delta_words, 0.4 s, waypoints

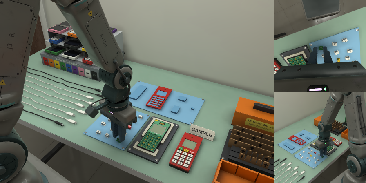R -56 557 564, 0 100 0, -74 0 67, 17. Base. Camera 588, 0 57 82, 100 0 0

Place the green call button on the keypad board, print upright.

R left 2 down 9 away 1 tipaway 0 B500500500
